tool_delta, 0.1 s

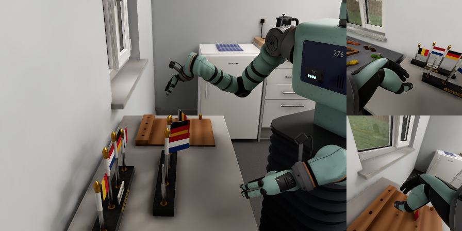R -27 400 1236, -55 83 -2, -2 1 100, 29, tips 13 19 104, 20 60 105, 5 60 105. L 178 443 610, -53 57 63, 76 0 65, 13, tips 12 -26 105, 18 -52 105, 4 -52 105. Base. Camera 589, 0 38 92, 100 1 0

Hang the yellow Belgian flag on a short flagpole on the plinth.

R464543516484508521501t500500500m500500500 L500500500500500500499t500499500m500500500 B500500500
